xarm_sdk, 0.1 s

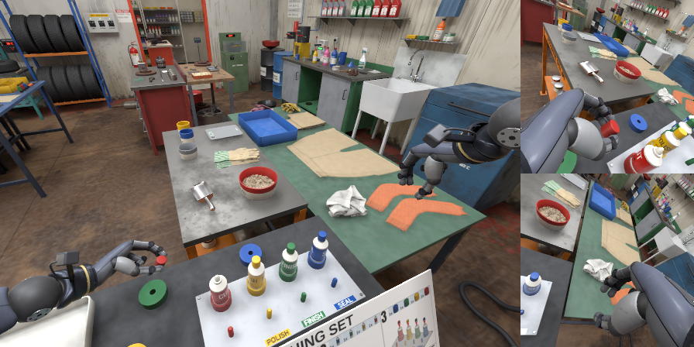R 537 -343 1221, 1 0 -100, 100 4 1, 32, tips 15 23 124, 24 71 126, 6 71 125, -10 41 66, -22 40 59. L 475 251 1032, 15 -83 -54, -98 -18 0, 18, tips 15 -30 124, 24 -63 125, 6 -64 125, -10 -43 56, -22 -42 51. Base. Head 0 35. Camera 138 0 1538, 82 0 -57, 0 -100 0
right.set_servo_cartesian([537.1, -343.4, 1221.4, 179.5, -0.1, 92.4])
right.set_gripper_position(287)
right.move_thumb(15.4, 23.3, 124.4)
right.move_index(23.8, 70.7, 125.5)
right.move_middle(6.3, 70.7, 124.9)
right.move_ring(-9.8, 40.7, 65.6)
right.move_little(-21.6, 39.5, 59.5)
left.set_servo_cartesian([475.5, 251.5, 1031.7, 179.9, -57.4, -79.6])
left.set_gripper_position(163)
left.move_thumb(15.1, -30.3, 123.7)
left.move_index(23.6, -63.1, 124.8)
left.move_middle(5.7, -64.1, 124.6)
left.move_ring(-10.0, -42.8, 56.1)
left.move_little(-22.0, -41.9, 50.8)
base.move(0.0, 0.0, 0.0)
head.move(0.0, 35.1)

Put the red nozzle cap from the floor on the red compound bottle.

right.set_servo_cartesian([537.2, -343.3, 1221.1, 179.5, -0.1, 92.4])
right.set_gripper_position(288)
right.move_thumb(15.5, 24.0, 124.5)
right.move_index(23.7, 70.7, 125.5)
right.move_little(-21.6, 39.6, 59.3)
left.set_servo_cartesian([474.6, 237.2, 1030.0, 179.5, -67.0, -80.3])
left.set_gripper_position(34)
left.move_thumb(16.2, -38.8, 122.0)
left.move_index(22.8, -57.5, 123.1)
left.move_middle(6.1, -60.7, 123.7)
left.move_ring(-10.1, -43.1, 56.0)
left.move_little(-21.7, -41.9, 50.7)
head.move(0.1, 35.1)
